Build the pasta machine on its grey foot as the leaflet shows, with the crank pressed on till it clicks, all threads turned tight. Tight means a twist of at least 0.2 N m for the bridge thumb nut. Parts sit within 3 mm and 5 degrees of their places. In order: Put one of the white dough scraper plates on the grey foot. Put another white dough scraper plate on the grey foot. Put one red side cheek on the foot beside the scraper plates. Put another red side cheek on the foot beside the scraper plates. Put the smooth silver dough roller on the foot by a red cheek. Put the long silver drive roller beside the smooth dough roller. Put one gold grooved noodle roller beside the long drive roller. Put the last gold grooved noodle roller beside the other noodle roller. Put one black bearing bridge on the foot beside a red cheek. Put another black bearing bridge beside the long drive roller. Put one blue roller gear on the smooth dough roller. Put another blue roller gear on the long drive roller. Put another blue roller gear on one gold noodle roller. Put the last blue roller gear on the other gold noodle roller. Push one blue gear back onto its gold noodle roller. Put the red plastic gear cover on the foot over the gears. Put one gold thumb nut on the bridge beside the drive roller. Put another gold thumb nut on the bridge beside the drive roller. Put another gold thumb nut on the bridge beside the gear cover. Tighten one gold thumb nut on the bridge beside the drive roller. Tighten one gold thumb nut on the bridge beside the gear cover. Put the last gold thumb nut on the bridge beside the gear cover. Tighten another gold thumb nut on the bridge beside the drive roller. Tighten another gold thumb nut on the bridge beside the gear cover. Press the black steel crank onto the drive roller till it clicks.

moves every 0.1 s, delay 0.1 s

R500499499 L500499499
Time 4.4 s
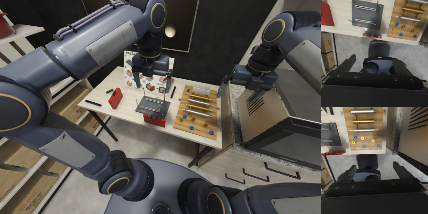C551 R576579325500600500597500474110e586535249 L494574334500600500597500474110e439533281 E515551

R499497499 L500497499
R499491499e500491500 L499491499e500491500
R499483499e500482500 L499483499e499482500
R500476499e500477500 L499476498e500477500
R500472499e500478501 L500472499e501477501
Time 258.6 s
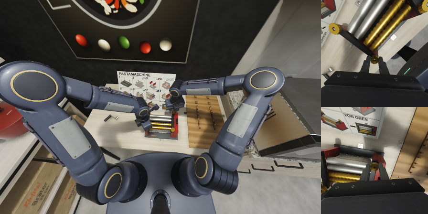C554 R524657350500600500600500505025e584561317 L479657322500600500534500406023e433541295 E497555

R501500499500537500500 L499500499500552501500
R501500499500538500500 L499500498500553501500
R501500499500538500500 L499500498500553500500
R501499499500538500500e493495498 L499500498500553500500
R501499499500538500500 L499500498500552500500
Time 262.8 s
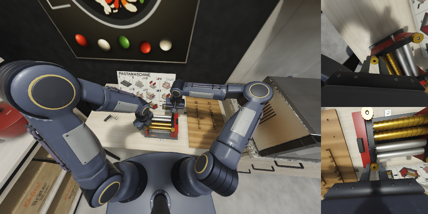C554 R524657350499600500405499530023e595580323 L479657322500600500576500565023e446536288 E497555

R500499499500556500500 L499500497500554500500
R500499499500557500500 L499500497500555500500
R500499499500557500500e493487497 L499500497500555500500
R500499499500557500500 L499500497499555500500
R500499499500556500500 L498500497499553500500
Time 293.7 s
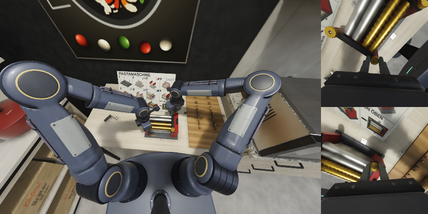C554 R524658350500600499587500549024e588567319 L479659322500600499527499404025e431543297 E497555

L500499498501555500500
L500500498500556500500
R500499499500500500500 L500499499500500500500
hold
hold
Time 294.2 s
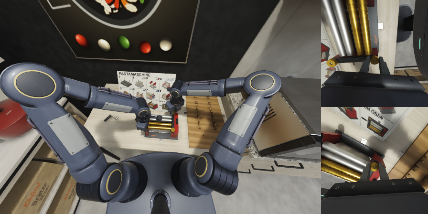C554 R524658350500600499587500549024e588567319 L479658322500600500488500401024e429544298 E497555

hold
hold
R500499499500500500511 L500499499500500500511
hold
R500498499
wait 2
L500499499
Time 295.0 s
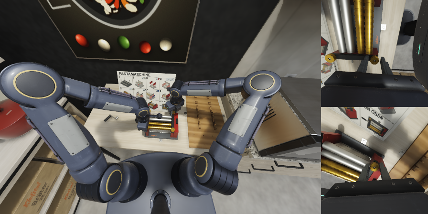C554 R524658350500600499587500549035e588567319 L479658322500600500488500401035e429544298 E497555

hold
hold
R500498499 L500497499
R500487499 L499487499
R503477498500500500511 L497478500500499500503
R516474493501501500500 L489479504500495500500
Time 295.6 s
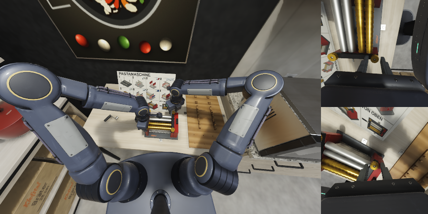C554 R524653350500600499587501549035e589564317 L479653322500600500488500401035e427543294 E497555

R531480489501502500500 L479488510500489500500
R543490485500502500500e526486464 L470501515500485500500
R547499484499502500500e526490463 L466511518500483500500
R549503484500503500500e522489461 L464516519500482500500
R549503483500503500500e517488460 L464516519500482500500
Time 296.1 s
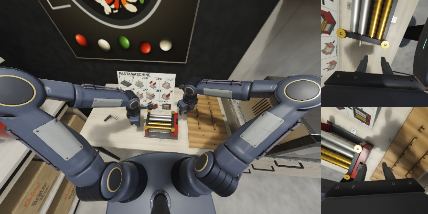C554 R546649343499600500589501545046e600556298 L464655331500600499515499401038e421543291 E497555

R548502483500502499500e513488461 L465515517501482500500
R549503483500502499500 L464516518501482501500
R548502484500503500500 L464515518500482501500
R547503484 L464516519500482500500
R539502487500502500500 L465516518501482500500
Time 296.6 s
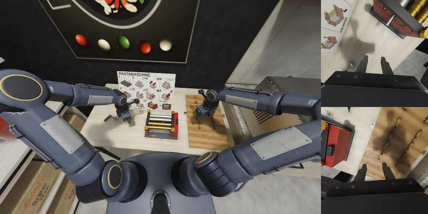C554 R571651335499600500591501542046e604549277 L445663341500600499546499411038e416548295 E497555

R528501490 L465515518501482500500
R515500494500501499500 L464515518500482500500
L464516519500482500500
L464516519500483501500
L466515517501483501500
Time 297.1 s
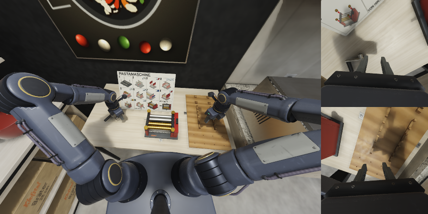C554 R579651332500600500591500540046e603547272 L426672351500600499573499431038e411555301 E497555

L472512513501486500500
L480508510500490500500
L489504505500494500500
L497501502
hold
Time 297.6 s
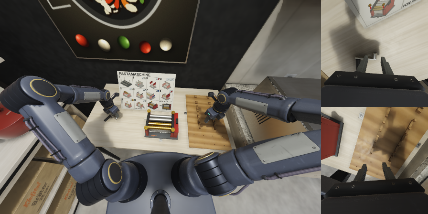C554 R579651332500600500592500540046e603547272 L417676356501600499583499444038e409560304 E497555

hold
L500506499501501501500
L500514499
L500516499500501500500
L500514499
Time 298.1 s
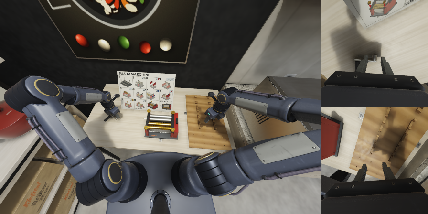C554 R579651332500600500592500540046e603547272 L417681356500600500582500443038e409562306 E497555

L500511499
L500510498
L499507498
L498502497
L498500497
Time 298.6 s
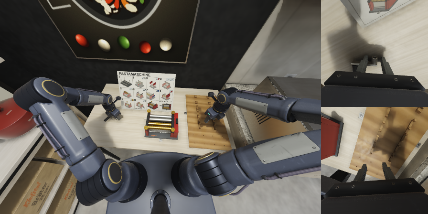C554 R579651332500600500592500540046e603547272 L417686355500600500582500443038e408564308 E497555

L499499498500499500462
L500499499500500500500
L500499499
hold
hold
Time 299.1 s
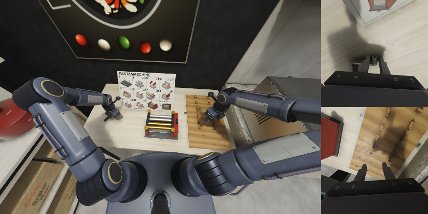C554 R579651332500600500592500540046e603547272 L417685355500600500582500443017e408564308 E497555

hold
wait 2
L500497499
L502487499
L506476498500501500500
L514473496500507500500e502485487
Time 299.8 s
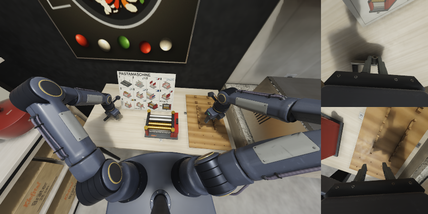C554 R579651332500600500592500540046e603547272 L418681355500600500582500443017e409561305 E497555

L522477494500514500500
L527483493500518500500
L530487492500519500500
L531488492500519500500
L531488492500519500500
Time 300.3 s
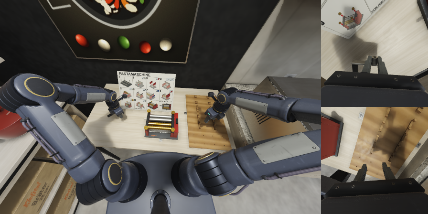C554 R579651332500600500592500540046e603547273 L432672352500600500561500421017e412555302 E497555

L532487492500519500500
L531487491500518500500
L531488491500518500500
L532488492500519500500
L532488492500519500500
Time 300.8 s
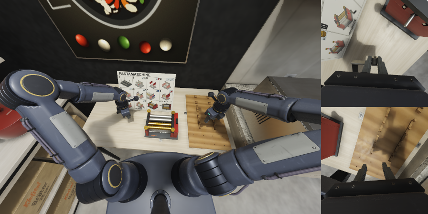C554 R579651332500600500592500540046e603547273 L449665348500600500530500405017e417552301 E497555

L532487492500519500500
L531488492500518500500
L530490492500518500500
L526496493500516500500
L520503494500512500500
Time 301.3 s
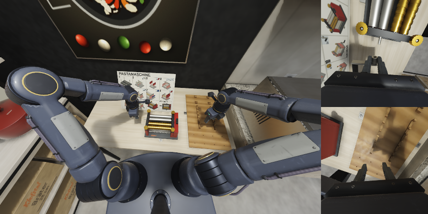C554 R579651332500600500592500540046e603547273 L465661344500600500497500400017e422550303 E497555

L513511496500506500500
L508515498
L503511498
L501503499
hold
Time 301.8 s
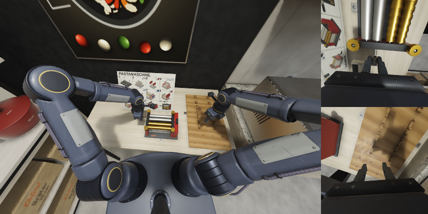C554 R579651332500600500592500540046e603547272 L469666343500600500492500400017e425553307 E497555

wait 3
L499500499
L499500500
hold
hold
L499499499
hold
L500499499
L503499498500500499500
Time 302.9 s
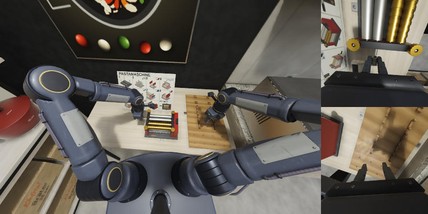C554 R579651332500600500592500540046e603547272 L469666343500600500492500400017e425553307 E497555

L505499498
L505499498
L505499499
L505499499
L505499499
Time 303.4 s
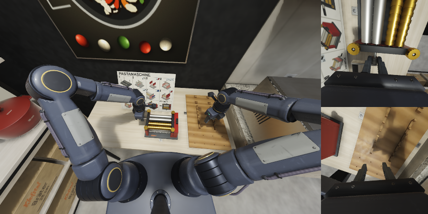C554 R579651332500600500592500540046e603547272 L472666343500600500492500400017e426553308 E497555

L505499499
L505499499
L505499499
L505499499
L505499499
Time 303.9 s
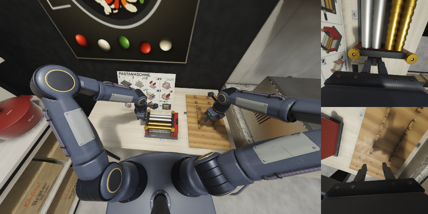C554 R579651332500600500592500540046e603547273 L474666343500600500492500400017e428553309 E497555

L505499498
L505499498
L505499498
L507499498
L508499498
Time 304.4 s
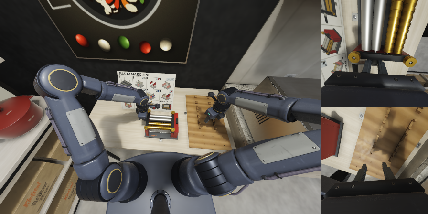C554 R579651332500600500592500540046e603547272 L476666342499600500492500400017e430553310 E497555

hold
hold
hold
L503498499
L499498499
L495499500
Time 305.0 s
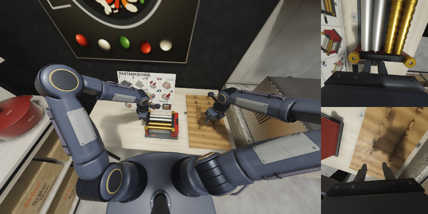C554 R579651332500600500592500540046e603547272 L476666342500600500492500400017e430553309 E497555

L492499500
hold
hold
L500499499
L502499499
L503499499
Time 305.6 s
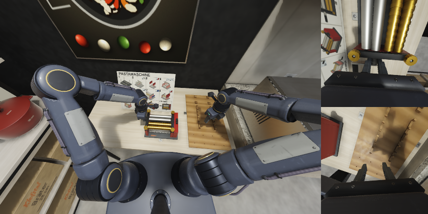C554 R579651332500600500592500540046e603547273 L475666343501600500492500400017e428553309 E497555

L502499499500500500510
L501498499500500500508
hold
hold
hold
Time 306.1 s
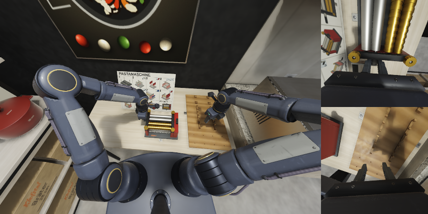C554 R579651332500600500592500540046e603547272 L476666343500600500492500400025e429553309 E497555

hold
hold
hold
L499498499
L499489499
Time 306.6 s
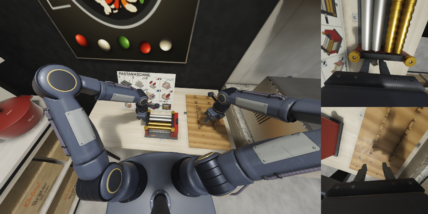C554 R579651332500600500592500540046e603547273 L476666343501600500492500400025e429553309 E497555

L497479499
L489471500
L479469501
L467477501
L458487502e477496479
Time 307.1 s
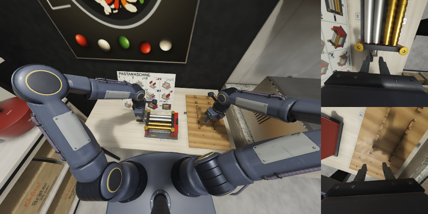C554 R579651332500600500592500540046e603547273 L471655343501600500492500400025e424548301 E497555

L455492503
L456493503
L465494502
L475495501
L486497500
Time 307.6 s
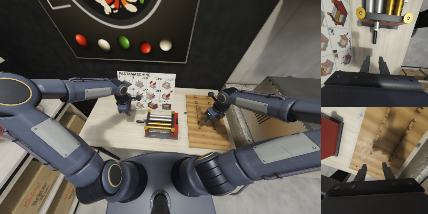C554 R579651332500600500592500540046e603547273 L449649345501600500492500400025e414546290 E497555

hold
L499500499
hold
hold
hold
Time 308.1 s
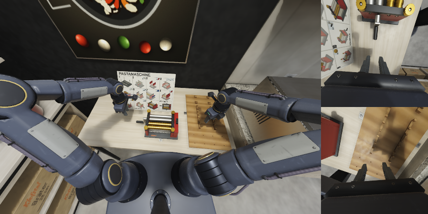C554 R579651332500600500592500540046e603547273 L447649345501600500492500400025e413546289 E497555

hold
hold
hold
hold
hold
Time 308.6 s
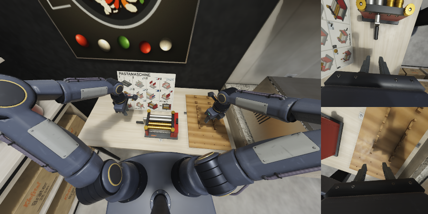C554 R579651332500600500592500540046e603547273 L447649345501600500492500400025e413546289 E497555

hold
hold
hold
hold
hold
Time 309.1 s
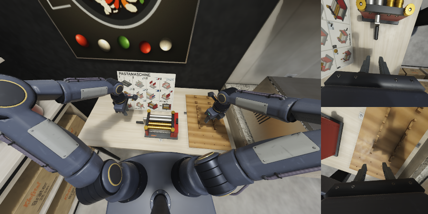C554 R579651332500600500592500540046e603547273 L447649345501600500492500400025e413546289 E497555

hold
hold
hold
hold
hold
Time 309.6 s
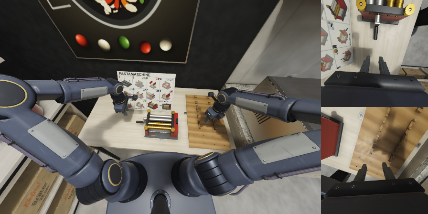C554 R579651332500600500592500540046e603547273 L447649345501600500492500400025e413546289 E497555

hold
hold
hold
hold
hold
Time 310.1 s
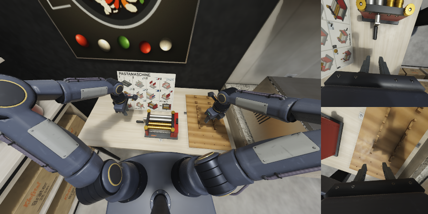C554 R579651332500600500592500540046e603547273 L447649345501600500492500400025e413546289 E497555

hold
hold
hold
hold
hold
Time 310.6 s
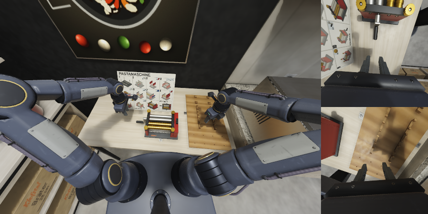C554 R579651332500600500592500540046e603547273 L447649345501600500492500400025e413546289 E497555

hold
hold
hold
hold
hold
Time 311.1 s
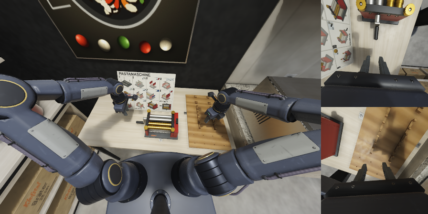C554 R579651332500600500592500540046e603547273 L447649345501600500492500400025e413546289 E497555

done
